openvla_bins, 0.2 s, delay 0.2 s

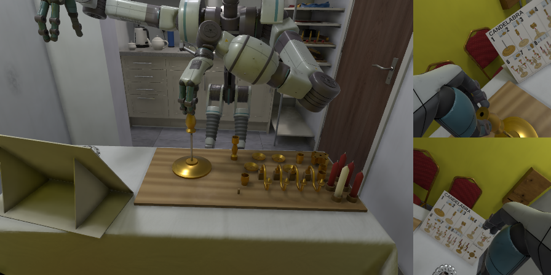R -470 -348 833, -1 89 46, -16 45 -88, 119, tips 21 -14 152, 30 130 154, 6 130 155. L -55 -104 864, -3 89 45, 29 -42 86, 21, tips 21 -37 153, 34 -78 155, 9 -77 154. Base. Camera 565, 1 -89 -46

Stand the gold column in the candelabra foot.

128 128 128 128 128 128 255 128 128 128 128 128 128 128 128 128 128 129 129 128 128 128 14 128 128 128 128 128 128 128 128 128 128 128 128
